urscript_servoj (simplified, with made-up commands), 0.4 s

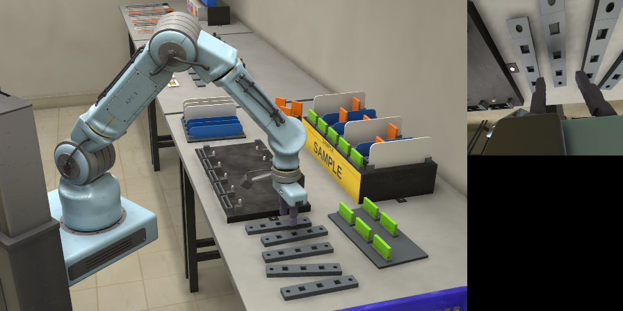R joints 74 37 25 108 -35 47 -20, 328 -407 66, 0 0 -100, -47 -88 0, 44. Torso joints 467. Base. Camera -619 -1114 765, 67 61 -42, 67 -74 -1
servoj([1.2994, 0.6384, 0.4310, 1.8896, -0.6112, 0.8147, -0.3518])
rq_move(99)
set_torso([0.467])
set_base([0.000, 0.000, 0.0000])

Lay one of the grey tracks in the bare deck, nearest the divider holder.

servoj([1.2662, 0.7035, 0.3972, 1.8483, -0.6199, 0.7921, -0.3132])
set_base([0.000, 0.000, -0.0002])
